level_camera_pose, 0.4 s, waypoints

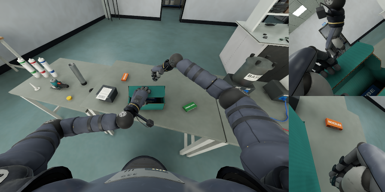R 80 480 537, -1 100 2, -74 -2 67, 0, tips 15 43 123, 21 52 126, 4 52 125, -13 51 122, -28 53 109. L 15 458 354, 26 76 59, -31 65 -70, 46, tips 15 -16 124, 21 -78 125, 4 -77 125, -13 -78 121, -28 -80 110. Base. Head 0 52. Camera 641, 0 78 62, 100 0 0
R520620384499600502426498567000t500500500i500500500m500500500r500500500l500500500 L504615339526576559469565430046t500500500i500500500m500500500r500500500l500500500 B500500500 E500500

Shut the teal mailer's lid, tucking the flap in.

R504624380500600500417500556000t501502499i500496499l500501500 E500499
